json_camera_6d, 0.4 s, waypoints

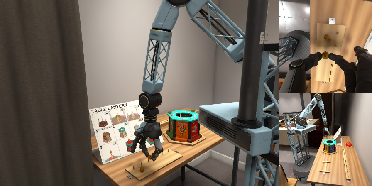R 53 303 962, 1 98 21, -68 -15 72, 19, tips 0 -23 175, 30 98 175, 0 19 177, -30 98 175. Base. Camera 1377, -2 -98 -21
{"arm": {"position": [0.053, 0.303, 0.962], "rotation": [-0.736, 0.150, -0.661, -0.677, -0.147, 0.721], "gripper": 0.019, "thumb": [0.000, -0.023, 0.175], "index": [0.030, 0.098, 0.175], "middle": [0.000, 0.019, 0.177], "ring": [-0.030, 0.098, 0.175]}, "base": [0.000, 0.000, 0.000]}

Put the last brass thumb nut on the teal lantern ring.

{"arm": {"position": [0.100, 0.251, 1.000], "rotation": [-0.293, 0.205, -0.934, -0.956, -0.044, 0.290], "gripper": 0.004, "thumb": [0.000, -0.016, 0.173], "index": [0.030, 0.095, 0.176], "middle": [0.000, 0.009, 0.174], "ring": [-0.030, 0.095, 0.176]}, "base": [0.000, 0.000, 0.000]}
